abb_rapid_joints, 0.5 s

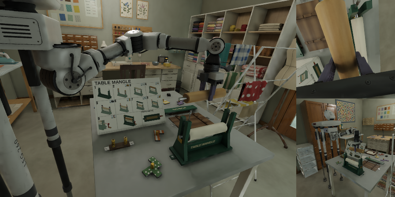R joints -38 110 95 81 70 87 -45, 826 -43 262, 2 -2 -100, 5 -100 2, 47. Torso joints 684. Base. Camera 341 -529 500, 34 86 -39, 94 -34 6
MoveAbsJ [-37.5,109.7,94.9,80.8,69.7,86.7,-45.0], vmax, fine, tool0;
g_MoveTo 47.4;
Set_torso [684.1];
Set_base [0.0,0.0,0.0];

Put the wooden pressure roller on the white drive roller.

MoveAbsJ [-31.5,108.6,92.1,81.7,71.2,90.3,-51.6], vmax, fine, tool0;
g_MoveTo 37.6;
Set_base [0.0,-0.1,0.0];
